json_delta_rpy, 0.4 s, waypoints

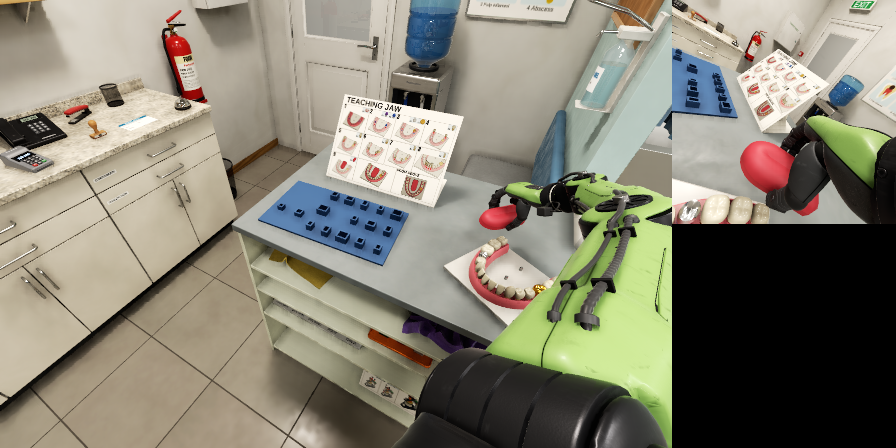R 282 -807 128, 20 -7 -98, 88 -42 21, 52, tips 16 11 124, 24 78 125, 7 79 126, -10 43 56. Base. Head -42 42. Camera 113 -57 663, 55 -50 -67, -67 -74 0

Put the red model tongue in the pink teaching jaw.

{"arm": {"position": {"x": -106.3, "y": 51.4, "z": 1.9}, "rotation": {"roll": 13.6, "pitch": 7.1, "yaw": 14.6}, "grip": 0.39, "thumb": {"thumb_x": 1.4, "thumb_y": 27.3, "thumb_z": -5.1}, "index": {"index_x": -1.4, "index_y": -14.4, "index_z": -2.1}, "middle": {"middle_x": -0.5, "middle_y": -13.2, "middle_z": -3.2}, "ring": {"ring_x": 0.0, "ring_y": 0.1, "ring_z": 0.0}}, "base": {"forward": -0.1, "left": 0.0, "turn_left": 0.0}}
